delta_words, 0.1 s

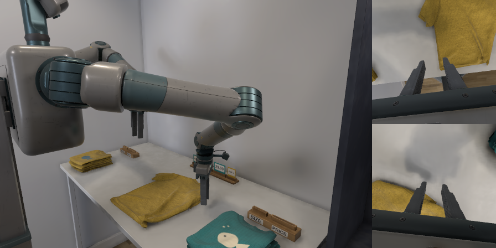R 69 535 915, 0 100 -1, -27 -1 -96, 38. L -243 304 1122, -4 100 -4, 67 0 -75, 44. Base. Camera 582, 0 22 98, 100 2 0

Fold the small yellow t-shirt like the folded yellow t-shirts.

R left 9 down 1 away 6 cw 11 L right 0 open 1 B500500500
